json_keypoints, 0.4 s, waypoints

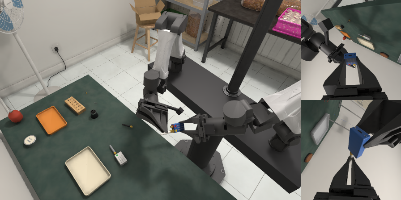R 445 37 195, 57 82 7, -36 17 92, 6. L 376 54 179, 63 -69 -36, 35 67 -66, 29. Camera 706 284 741, -42 -53 -74, -79 61 1
{"right": {"points": [376.7, -61.7, 186.4, 449.6, 34.5, 183.1, 440.2, 38.9, 207.2]}, "left": {"points": [300.7, 136.8, 221.8, 385.0, 70.5, 162.6, 367.6, 37.8, 194.8]}}

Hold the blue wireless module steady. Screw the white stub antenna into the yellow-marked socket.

{"right": {"points": [368.8, -54.4, 211.8, 448.5, 33.4, 190.5, 442.1, 41.1, 207.8]}, "left": {"points": [301.1, 135.8, 223.2, 385.3, 68.9, 165.6, 370.0, 39.1, 194.9]}}
